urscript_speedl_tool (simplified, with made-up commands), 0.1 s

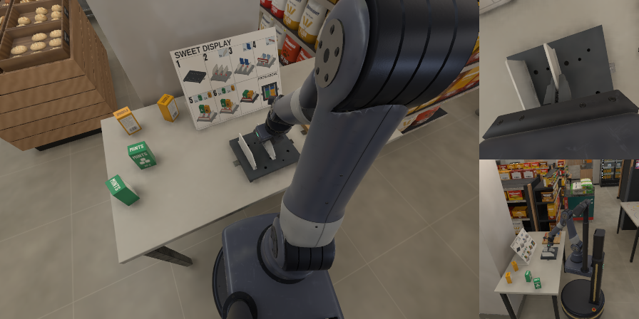R 94 588 444, -13 95 29, 91 0 42, 3. Base. Head -9 58. Camera 1505, 0 85 52, 100 0 0

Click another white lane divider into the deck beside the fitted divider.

speedl(in_tool([-0.007, -0.002, 0.019, 0.00, 0.00, 0.00]), a=5)
rq_move(255)
set_base([0.000, 0.000, 0.00])
set_head([0.00, 0.00])
